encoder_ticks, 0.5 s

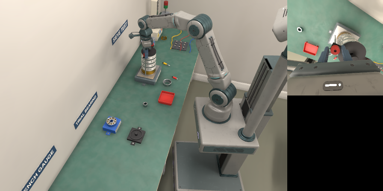R joints 37 27 0 86 0 68 -53, 490 -331 1034, 0 0 -100, 26 -96 0, 39. Torso joints 482. Base. Camera 430 909 1927, 4 -70 -71, -100 -5 -1
2471,2351,2043,3022,2048,2818,1447,39,482,0,0,2048

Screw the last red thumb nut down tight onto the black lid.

2575,2352,2192,3027,1974,2814,751,39,482,0,0,2048
